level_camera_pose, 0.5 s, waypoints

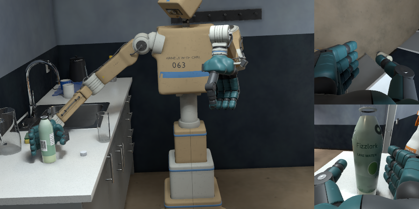R -535 676 1805, 10 1 -99, -99 0 -10, 110, tips 0 -70 181, 43 66 184, 14 66 184, -14 66 184, -43 66 184. L 213 452 1561, -9 93 -35, -54 -34 -77, 49, tips 0 39 180, 43 -35 184, 14 -35 184, -14 -35 184, -43 -35 184. Camera 772, -1 28 96, 100 5 0
R366669701510501401401500490110t500500500i500500500m500500500r500500500l500500500 L553613640491593465446466423049t500500500i500500500m500500500r500500500l500500500

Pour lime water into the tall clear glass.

R368670687510501400400500490110 L553613640492593465445467423049
